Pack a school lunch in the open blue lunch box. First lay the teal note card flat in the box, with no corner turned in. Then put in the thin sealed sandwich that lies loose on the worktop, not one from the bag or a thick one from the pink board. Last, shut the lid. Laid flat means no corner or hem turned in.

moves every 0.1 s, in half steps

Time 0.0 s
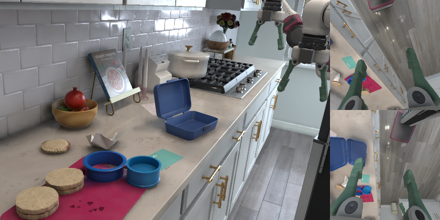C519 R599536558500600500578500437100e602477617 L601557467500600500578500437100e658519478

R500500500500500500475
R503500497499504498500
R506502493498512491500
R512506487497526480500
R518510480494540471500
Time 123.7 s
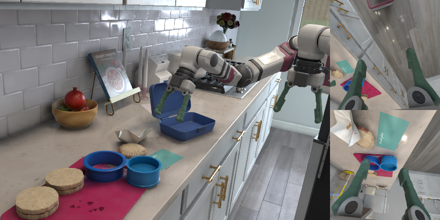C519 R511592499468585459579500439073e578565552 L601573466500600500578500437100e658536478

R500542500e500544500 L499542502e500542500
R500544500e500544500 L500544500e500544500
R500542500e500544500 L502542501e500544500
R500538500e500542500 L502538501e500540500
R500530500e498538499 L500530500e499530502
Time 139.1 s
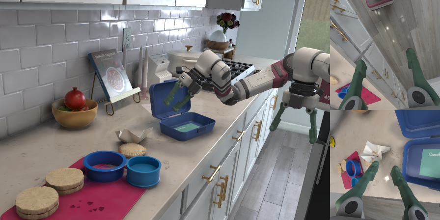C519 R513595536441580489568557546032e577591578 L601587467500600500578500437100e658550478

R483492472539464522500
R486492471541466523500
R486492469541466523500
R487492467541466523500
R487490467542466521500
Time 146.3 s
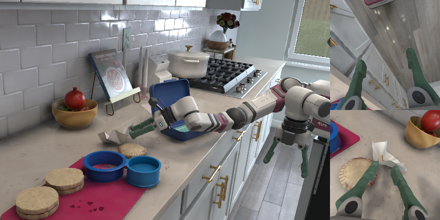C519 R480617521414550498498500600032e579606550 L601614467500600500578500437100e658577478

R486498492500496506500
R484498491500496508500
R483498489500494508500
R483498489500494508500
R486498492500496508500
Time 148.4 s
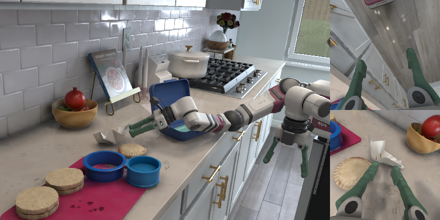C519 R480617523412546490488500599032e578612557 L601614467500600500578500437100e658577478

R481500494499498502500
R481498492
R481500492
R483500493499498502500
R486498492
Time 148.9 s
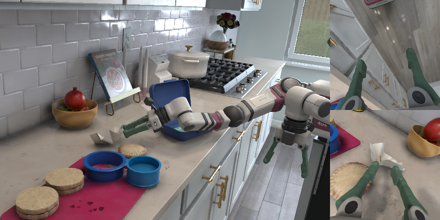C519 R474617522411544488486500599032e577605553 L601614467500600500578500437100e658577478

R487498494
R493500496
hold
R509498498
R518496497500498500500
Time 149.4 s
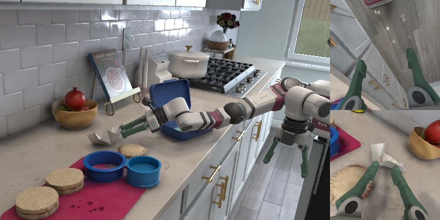C519 R473617521411544488486500599032e577602551 L601614467500600500578500437100e658577478

R525496493501494498500
R532496484501492496500
R532496468502488494500
R531496453502486492500
R527494445503486490500
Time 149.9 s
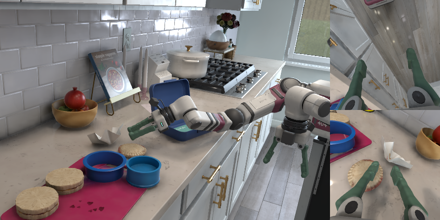C519 R480616514414548480477499597032e578608553 L601614467500600500578500437100e658577478

R524496447502486492500
R518498460502490494500
R509498476499494496500
R503498488499496498500
hold
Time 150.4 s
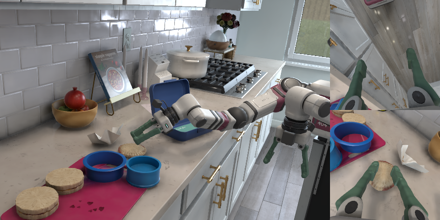C519 R484615504419552474469500595032e579605548 L601614467500600500578500437100e658577478

hold
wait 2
R502500501500500500540
R502500501500500500540
R500500500500500500540
R500500500500500500540
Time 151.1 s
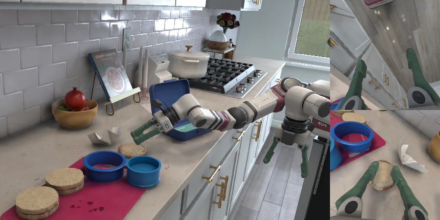C519 R484615505419552474469500595032e579605548 L601614467500600500578500437100e658577478

R500498500500500500540
R500498500500500500540
R500498500500500500540
R502500501500500500536
hold
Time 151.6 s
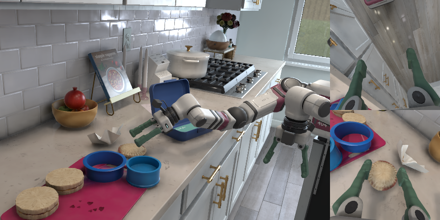C519 R484615505419552474469500595065e579605548 L601614467500600500578500437100e658577478

hold
hold
hold
R500500500
R498506499501496498500
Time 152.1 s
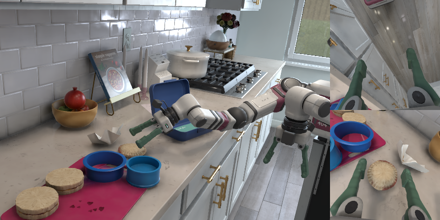C519 R484616505419552473469500595088e579605548 L601614467500600500578500437100e658577478

R494512500501494498500
R492522500501490496500
R490530499501488496500
R492532500501492498500
R494528498501496498500
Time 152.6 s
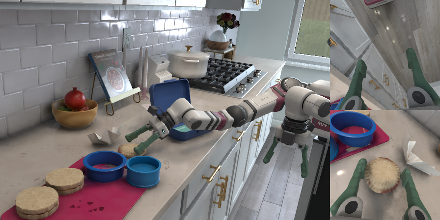C519 R482622504423555468462500592088e579604548 L601614467500600500578500437100e658577478

R497524497
R498518499
R500512500
hold
hold
R502502501500500500490
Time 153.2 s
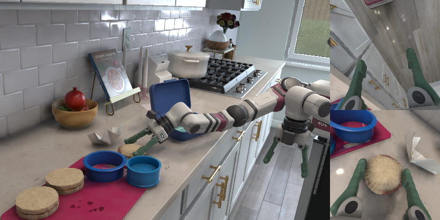C519 R481626504423555467461500592088e579603547 L601614467500600500578500437100e658577478

R502500501500500500490
R500500500500500500490
R500500500500500500490
R500502500500500500490
R500502500500500500490
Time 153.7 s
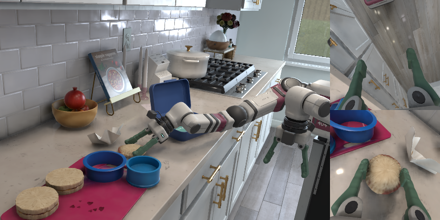C519 R482626504423555467461500592078e579603548 L601614467500600500578500437100e658577478

R500502500500500500490
R498502499500500500490
R498502499500500500490
R498502499501500498490
R498502499501500498490
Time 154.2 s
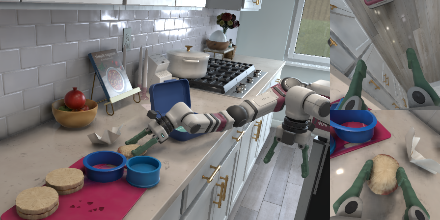C519 R482626504423555467461500592057e579603547 L602614467500600500578500437100e658577478

R500502500500500500490
R501502498500500500490
hold
hold
hold
hold
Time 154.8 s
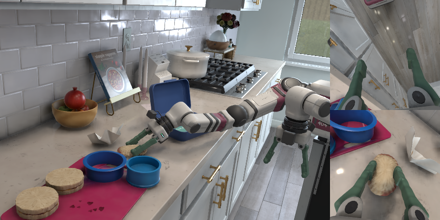C519 R482626504423555467461500592044e579603547 L602614467500600500578500437100e658577478

R502496501
R504486501
R505474504
R507466504
R507464504
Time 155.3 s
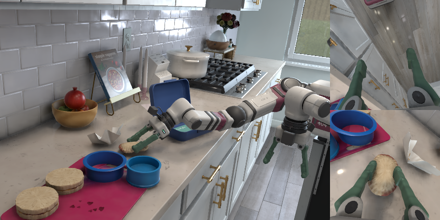C519 R483621505423556467461500592043e578604549 L601614467500600500578500437100e658577478

R508466502
R508472502
R506480502
R502488501
hold
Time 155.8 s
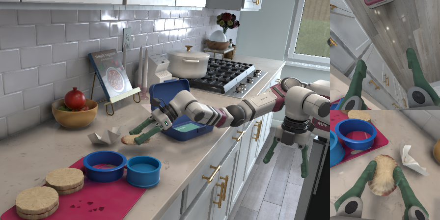C519 R484615505424556467461500592043e578604550 L601614467500600500578500437100e658577478

hold
hold
R502496501 L500496500
R502486501e499490502 L500486500e500486500
R499470502e500472500 L502470501e500472500
R502456501e500462500 L502456501e500458500
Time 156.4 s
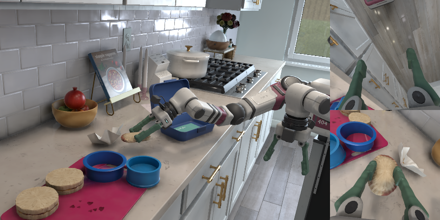C519 R484612505423556467461500592043e578601550 L601611467500600500578500437100e658574478

R502450501e500458500 L502450501e499450502
R502458501e500462500 L500458500e500458500
R500464500e500464500 L500466500e500466500
R500466500e500466500 L500468500e500468500
R500464500e500466500 L500466500e500466500
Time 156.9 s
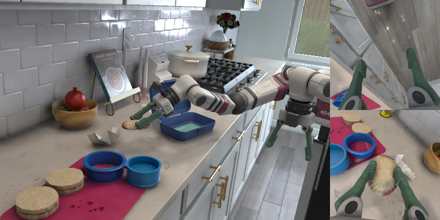C519 R484600505424556467461500592043e577590550 L601600467500600500578500437100e658562478

R500466500e500466500 L500466500e500466500
R502468501e502468501 L502468501e500468500
R502464501e502466501 L502466501e500466500
R500464500e500466500 L500466500e500466500
R500468500e500468500 L500468500e500468500
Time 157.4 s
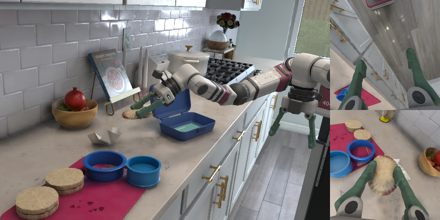C519 R484591505423556467461500592043e577581550 L601590467500600500578500437100e658553478

R500470500e502470501 L500470500e501472498
R502476501e502472501 L500478500e501478498
Re501486502 L502490501
hold
hold
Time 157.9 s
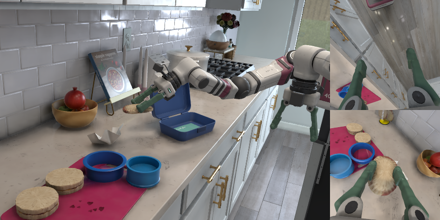C519 R484586505424556467461500592043e578575551 L602586467500600500578500437100e658549478

hold
hold
R507500506
R513504514
R526514526
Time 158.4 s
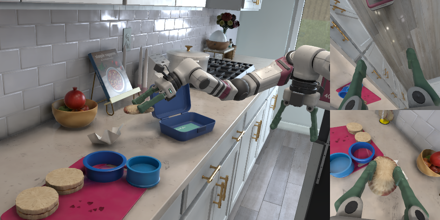C519 R485587506423556467461500592043e578578553 L601586467500600500578500437100e658549478

R539522539501498498500
R546526549
R549528552501498498500
R551528553
R553528553501498498500
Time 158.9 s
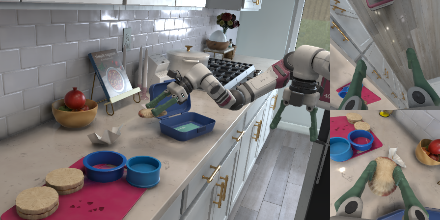C519 R498594519424556467460500592043e580594571 L601586467500600500578500437100e658549478

R551528553501498496500
R551530555501498496500
R550528557501498496500
R548526558501498496500
R547524560503498497500
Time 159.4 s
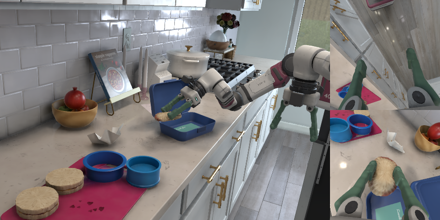C519 R512602534426558466458500591043e586601594 L601586467500600500578500437100e658549478

R545524559
R544522561501496496500
R542520562
R541518560501498496500
R536516554501498496500
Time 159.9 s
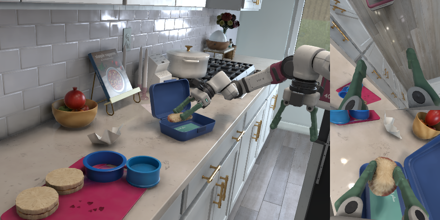C519 R523607549428560465456500590043e592593621 L601586467500600500578500437100e658549478

R526510539
R517506522501498498500
R508504509
hold
hold
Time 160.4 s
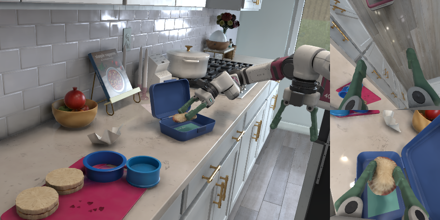C519 R529609556429561464455500589043e594583631 L601586467500600500578500437100e658549478

hold
R500506500
R502514501500498500500
R501522502
R501528502
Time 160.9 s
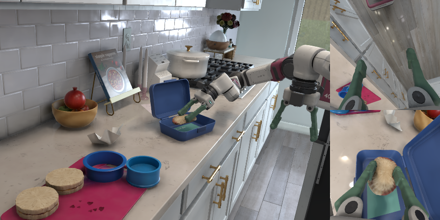C519 R529612557430561464454500589043e596587630 L601586467500600500578500437100e658549478

R502530501500498500500
R502530501
R502530501500498500500
R502528501500498500500
R502522501500498500500
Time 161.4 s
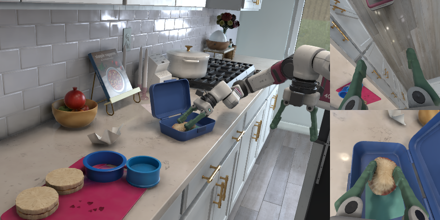C519 R529621557430561463453500588043e601597628 L601586467500600500578500437100e658549478

R502518501500498500500
hold
hold
hold
R500502500500500500540
R500502500500500500540
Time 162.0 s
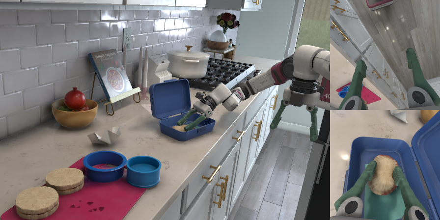C519 R529623557431561462452500588043e602599627 L601586467500600500578500437100e658549478

R500500500500500500540
R500500500500500500540
R500500500500500500539
hold
hold
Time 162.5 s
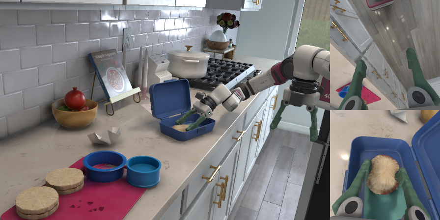C519 R529623557431561462452500588071e602599627 L601586467500600500578500437100e658549478

hold
hold
hold
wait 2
R500496500 L500496500
R500486500e500486500 L500486500e500486500
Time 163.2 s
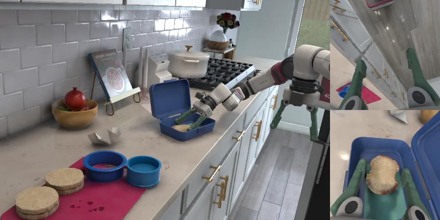C519 R529622557431561462452500588086e602598627 L601585467500600500578500437100e658548478

R502472501e502472499 L500472500e500472500
R502460501e500460500 L500460500e500460500
R502450501e494450505 L502452501e499450502
R500450500e494450505 L502450501e500450500
R500458500e498458499 L500456500e500458500
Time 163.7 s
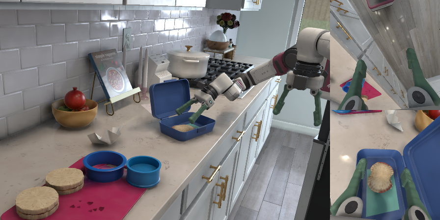C519 R529612557431561462452500588086e601587628 L601574467500600500578500437100e658537478

R500462500e501462498 L500462500e500462500
R500462500e500462500 L501462498e500462500
R500460500e500460500 L501462498e500460500
R502458501e500458500 L500458500e500458500
R502458501e500460500 L500458500e500460500
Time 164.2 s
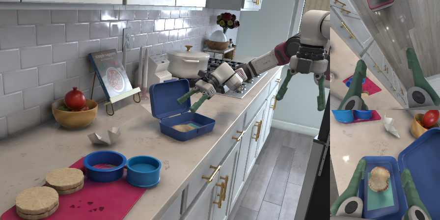C519 R529599557431561462452500588086e601576628 L601562467500600500578500437100e658526478

R500462500e501462498 L502462501e500462500
R500462500e501464498 L500462500e500462500
R501464498e503466497 L500466500e500466500
R500474500e508474494 L500474500e501476498
R500488500 L500488500
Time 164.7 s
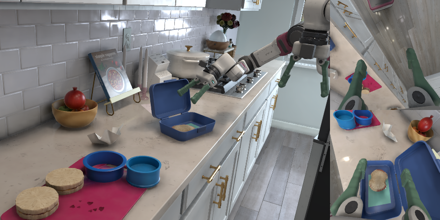C519 R529591557431561462452500588086e602566627 L601553467500600500578500437100e658516478

hold
hold
hold
hold
R496496499497504497460
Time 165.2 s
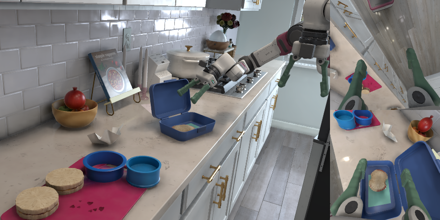C519 R529591557431561462452500588086e602566627 L601553467500600500578500437100e658516478

R490494497492510493460
R483490495484518489460
R475486493480526484460
R469484493473532479500
R465480490468538476500
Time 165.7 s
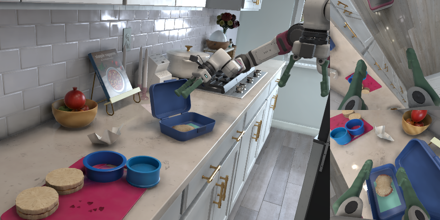C519 R523588555431564465471520594061e597564623 L601553467500600500578500437100e658516478

R467478490468540476500
R472474490468540476500
R473472492468540476500
R473472494467540478500
R473472494467540478500
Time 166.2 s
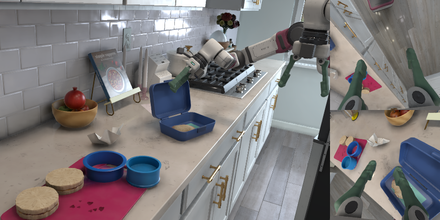C519 R514581553434569470519554582045e588560617 L601553467500600500578500437100e658516478

R473472498469542476500
R472472502469544476500
R474474505469544478500
R476476510471544479500
R480478513473544477500
